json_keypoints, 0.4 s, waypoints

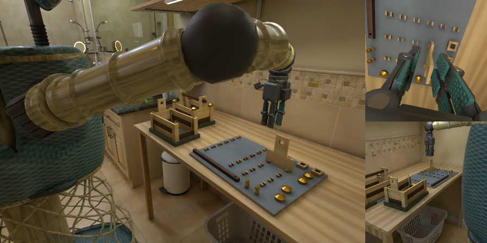R 818 -264 202, -1 1 -100, 98 19 -1, 30. Base. Camera 283 -859 491, 27 89 -36, 95 -30 -3
{"arm": {"points": [819.2, -264.8, 322.5, 793.5, -268.5, 202.7, 842.8, -259.2, 202.3]}, "base": [0.0, 0.0, 0.000]}

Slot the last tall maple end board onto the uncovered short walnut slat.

{"arm": {"points": [846.3, -301.9, 304.7, 822.0, -308.2, 184.7, 870.3, -294.9, 184.7]}}
